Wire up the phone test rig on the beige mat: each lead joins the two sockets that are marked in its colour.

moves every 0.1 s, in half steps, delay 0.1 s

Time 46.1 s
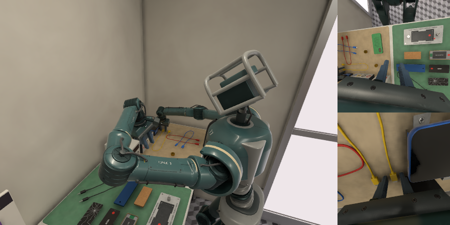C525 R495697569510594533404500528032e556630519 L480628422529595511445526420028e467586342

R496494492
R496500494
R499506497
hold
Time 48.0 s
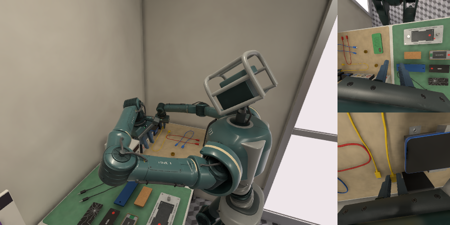C525 R494684564505594534401500516016e563625525 L480628422529595511445526420028e467586342

R489450418500436500500
R486466409500428500500
R485476406500426500500e535488516
R486488404500426500500e528492511
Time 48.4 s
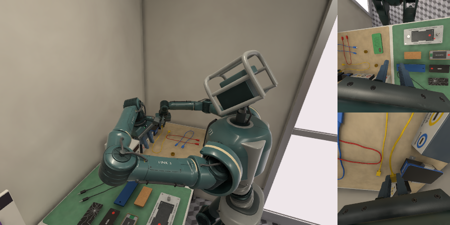C525 R492676545488594533406500467016e573622530 L480628422529595511445526420028e467586342

R487496405500428500500e516496508
R486510404500426500500
R484518408500428500500
R479530417500434500500
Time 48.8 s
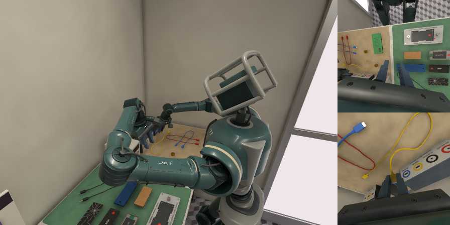C525 R489677525474594522436500423016e576623531 L480628422529595511445526420028e467587342

R473540430500442500500
R472544451500456500500
R476540471500472500500
R485524489500486500500
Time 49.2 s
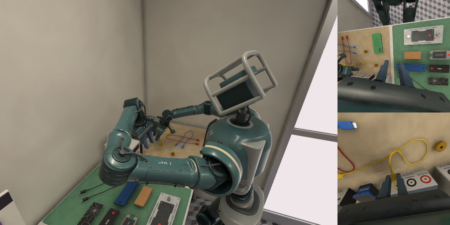C525 R483686514468594513465501406016e573627529 L480628422529595511445526420028e467586342

hold
R500500500
hold
hold
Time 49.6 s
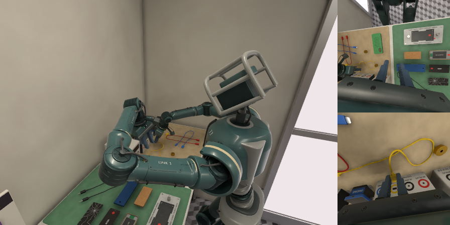C525 R483687514468594512467501406016e572628529 L480628422529595511445526420028e467586342

hold
R488498511
R478496520
R475494519497500501500
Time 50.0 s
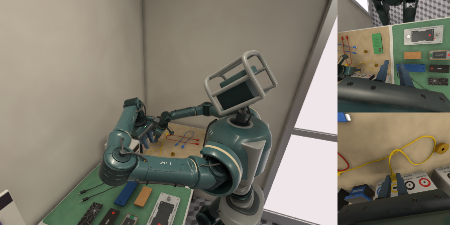C525 R481687515468594512467501406016e572628528 L480628422529595511445526420028e467586342

R478496514e487492496
R482498509
R485500506
R485500506
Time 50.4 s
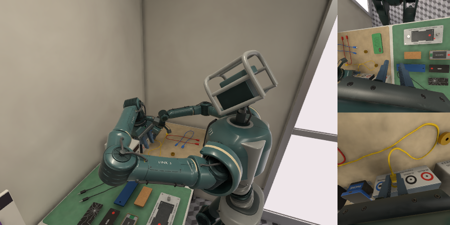C525 R477686518468594511467499406016e568627527 L480628422529595511445526420028e467586342

R483500507501502503500
R478500508503502505500
R475500511502500507500
R480500508
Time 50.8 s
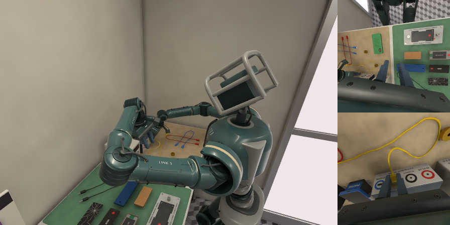C525 R475686519468594511467500406016e566627526 L480628422529595511445526420028e467586342

hold
hold
R492498504501502503500
R502498501
R504498499
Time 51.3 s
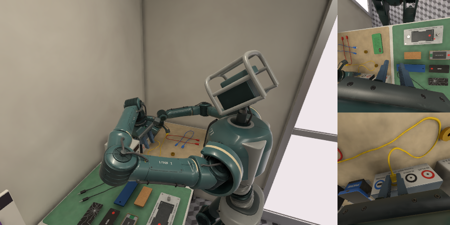C525 R475686519468594511467500406016e566627526 L480628422529595511445526420028e467586342

R503498499500500500500
R503498499
hold
R503498499500500500516
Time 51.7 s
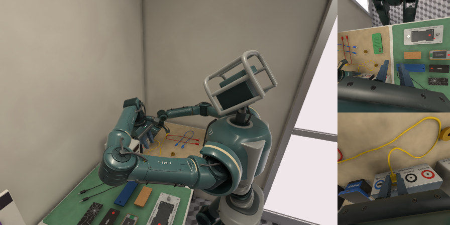C525 R475686519468594511467500406016e567627526 L480628422529595511445526420028e467586342

hold
hold
hold
hold
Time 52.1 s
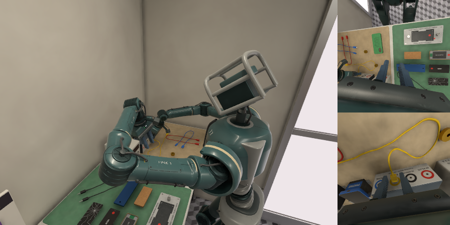C525 R475686518468594511467500406032e567627526 L480628422529595511445526420028e467586342

hold
R509482497500502500500
R522464499500506500500
R532454513500524500500
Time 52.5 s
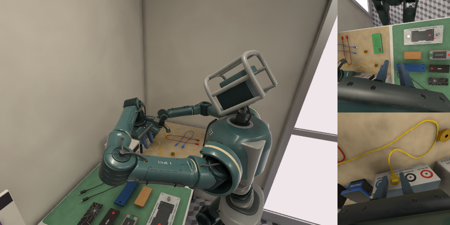C525 R478682518468594512465500406032e569625528 L480628422529595511445526420028e467586342

R536460531500544500500
R534470543500558500500
R532480549499564497500e509486505
R532490549499564497500e503486503
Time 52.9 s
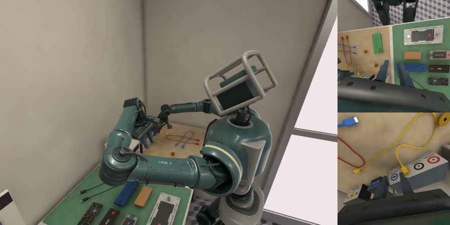C525 R485676526474594523432500426032e572622530 L480628422529595511445526420028e467586342

R533494551501566498500
R533498551500566500500
R532502549500566500500
R536510550500566500500
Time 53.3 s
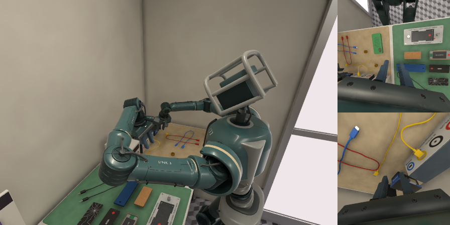C525 R491675536486594531408500461032e573621530 L480628422529595511445526420028e467586342

R534516549501564498500
R535526552501564498500
R535534547498558499500e499508497
R530536542500546500500
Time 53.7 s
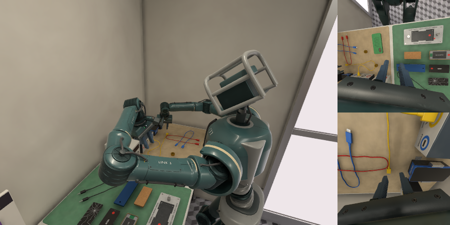C525 R498679546503594534400500507032e572624529 L480628422529595511445526420028e467586342

R523532531500532500500
R513520517500516500500
R504506506
hold
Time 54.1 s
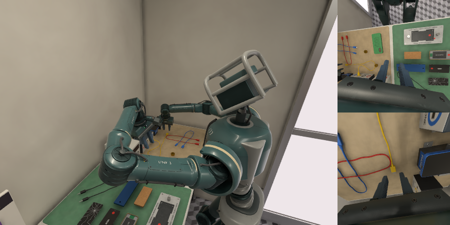C525 R502684552509594533404500526032e572625529 L480628422529595511445526420028e467586342

R498500499500500500500
hold
hold
R501514509500502500500
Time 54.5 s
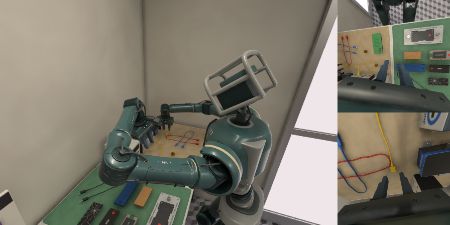C525 R502684552509594533404500527032e572626529 L480628422529595511445526420028e467586342

R504532518500506500500
R506542521500508500500
R504542518500506500500
R500536513
